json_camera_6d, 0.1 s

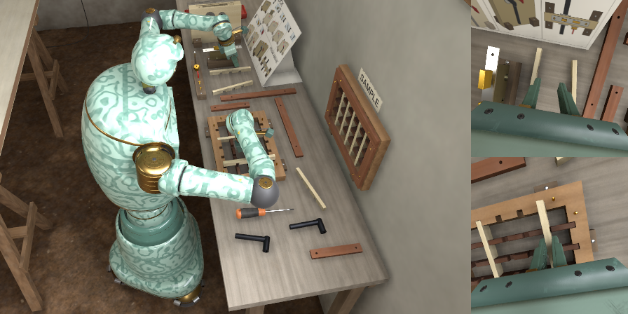R 72 4 1488, 27 57 78, 18 76 -62, 11. L 0 -427 1791, 28 48 83, 18 82 -54, 33. Base. Camera 1196, 1 -64 -76
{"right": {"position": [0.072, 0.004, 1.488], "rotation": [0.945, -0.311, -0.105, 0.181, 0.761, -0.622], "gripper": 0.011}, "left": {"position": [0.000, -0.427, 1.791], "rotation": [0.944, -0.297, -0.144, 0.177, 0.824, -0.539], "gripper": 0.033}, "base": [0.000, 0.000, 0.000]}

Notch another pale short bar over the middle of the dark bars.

{"right": {"position": [0.072, 0.004, 1.488], "rotation": [0.945, -0.311, -0.105, 0.181, 0.761, -0.623], "gripper": 0.000}, "left": {"position": [-0.005, -0.440, 1.830], "rotation": [0.941, -0.298, -0.158, 0.177, 0.836, -0.519], "gripper": 0.033}, "base": [0.000, 0.000, 0.000]}
